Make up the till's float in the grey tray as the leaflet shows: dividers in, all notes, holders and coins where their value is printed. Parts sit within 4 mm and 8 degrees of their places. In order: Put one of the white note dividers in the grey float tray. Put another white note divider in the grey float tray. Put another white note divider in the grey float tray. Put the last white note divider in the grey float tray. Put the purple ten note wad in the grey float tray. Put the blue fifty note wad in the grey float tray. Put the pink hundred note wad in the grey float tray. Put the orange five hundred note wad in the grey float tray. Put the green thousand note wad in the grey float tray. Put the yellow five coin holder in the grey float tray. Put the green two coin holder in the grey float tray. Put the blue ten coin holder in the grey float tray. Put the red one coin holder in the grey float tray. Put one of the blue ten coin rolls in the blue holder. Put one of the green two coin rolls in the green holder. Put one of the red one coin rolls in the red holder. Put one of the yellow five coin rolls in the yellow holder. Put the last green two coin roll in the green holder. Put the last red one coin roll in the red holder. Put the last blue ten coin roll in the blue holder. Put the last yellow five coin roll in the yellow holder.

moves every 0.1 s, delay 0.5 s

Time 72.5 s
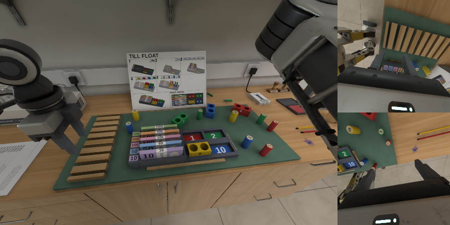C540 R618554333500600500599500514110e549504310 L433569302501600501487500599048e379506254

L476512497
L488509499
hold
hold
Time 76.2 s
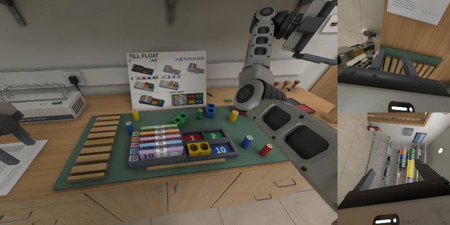C540 R613510338575503433522405520110e554542314 L399573297500600500487500599048e370522230

R408510502496502447500e505517493
R407523500497502447500e508516493
R408531497499507451500
R414530495505517460500
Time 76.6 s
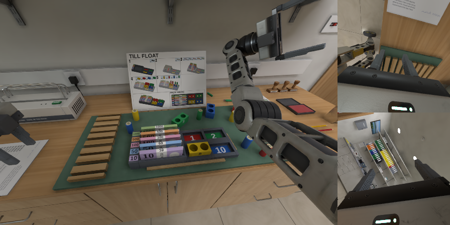C540 R587500342550447432457416534110e556553311 L399573297500600500487500599048e370522230

R430521495515527475500e516493501
R449509496524531489500e518486504
R462502497530529497500e515482505
R467502497533526501500e513482505
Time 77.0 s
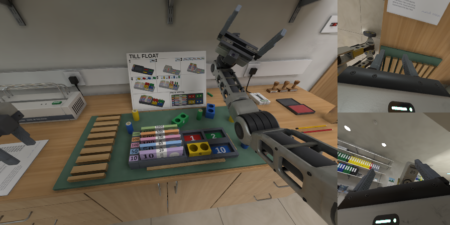C540 R548504342496424435412472538110e558560308 L399573297500600500487500599048e370522230

R469505496535522504500e511483505
R471511496537517504500e509483504
R471515495538512504500e505483504
R473519494539508503500e503484504
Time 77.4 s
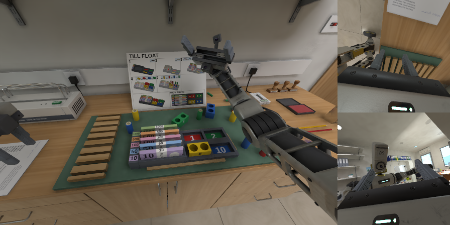C540 R518513341447446435424498564110e564559308 L399573297500600500487500599048e370522230

R475523493539504503500e501486504
R479525494539500504500e500485504
R482527496539496504500e498484504
R485527497539494503500e500484503
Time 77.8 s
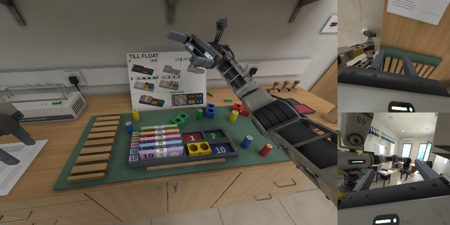C540 R505517339427477436448459575110e568552310 L399573297500600500487500599048e370522230

R488528498538492503500e500486503
R492528500536489503500e500486502
R496528502535487502500e500486502
R499527504534485502500e500486502
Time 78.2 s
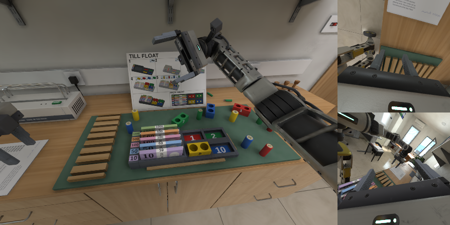C540 R494526336423509437455421542110e568546311 L399573297500600500487500599048e370522230

R501525505532484501500e501486501
R504524506530482500500e500487501
R506523507529481500500e501487501
R507522508527480499500e501489500
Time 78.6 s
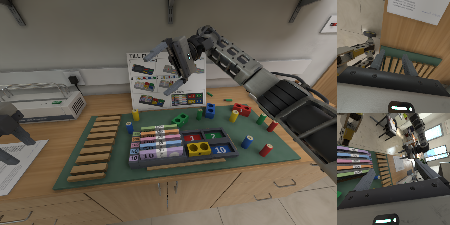C540 R489538335430540442458410488110e568540313 L399573297500600500487500599048e370522230

R509520509525479498500e500488501
R510519510523478497500e500490499
R512517510522478497500e501488500
R512515510520479496500e502490499
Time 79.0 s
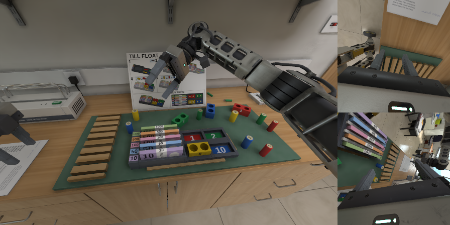C540 R489550337442565452469427439110e568534313 L399573297500600500487500599048e370522230

R513513510518479496500e502490499
R513512510516479495500e501491499
R514510511514480495500e501491499
R513508510512481495500e499492500
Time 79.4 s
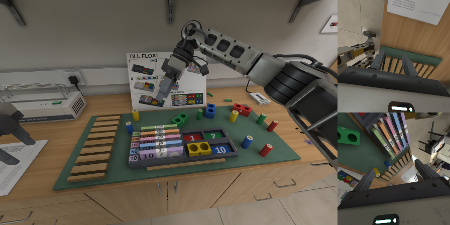C540 R493558341457583464492456410110e568529313 L399573297500600500487500599048e370522230

R513508509511482494500e499493500
R512506509510483494500e500492499
R512505509509484494500e500493499
R511504508508485495500e501494499
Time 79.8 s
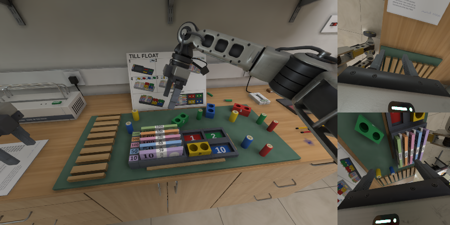C540 R498565346471593477520482404110e569525313 L399573297500600500487500599048e370522230

R510504507507487495500e501494499
R509504507505488495500e500496499
R508502506504489496500e500495499
R507502505504491496500
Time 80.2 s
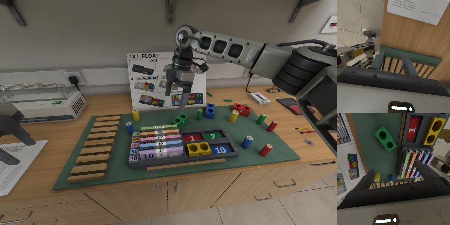C540 R504568350484598487545495411110e569522313 L399573297500600500487500599048e370522230

R507501504503493497500
R505501503502494497500
R504501503502496498500
R502500502501497499500
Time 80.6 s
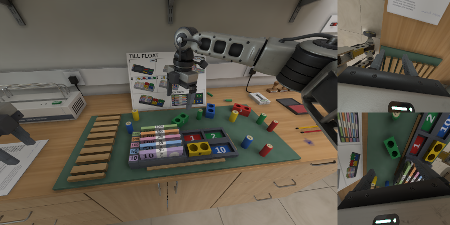C540 R508570353494600495562500422110e569519312 L399573297500600500487500599048e370522230

hold
R500500500
hold
hold
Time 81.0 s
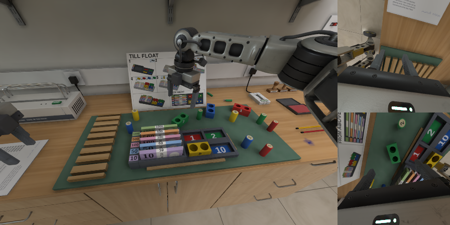C540 R511570355499600499571500429110e569518312 L399573297500600500487500599048e370522230

hold
hold
hold
R500500499
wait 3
R500512500501500500460
R500525500501500500460
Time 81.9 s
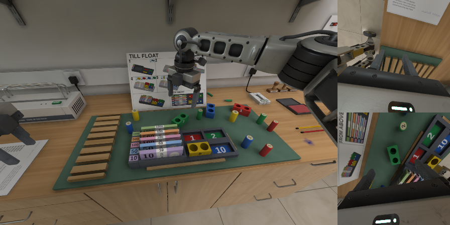C540 R511570355500600499573500431110e569518312 L399573297500600500487500599048e370522230

R501535500500500500460
R501537500500500500487
R500534500
R500526500
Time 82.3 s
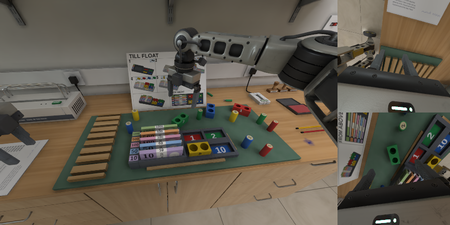C540 R511571355500600500573500431110e569518312 L399573297500600500487500599048e370522230

R500515500
hold
hold
hold
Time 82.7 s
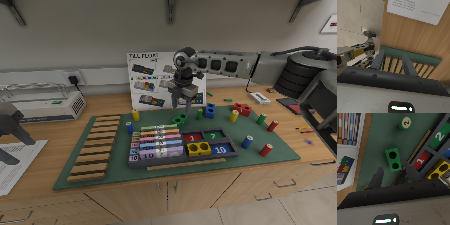C540 R511585355500600500573500431058e570524313 L399573297500600500487500599048e370522230

hold
hold
R500499501
hold
hold
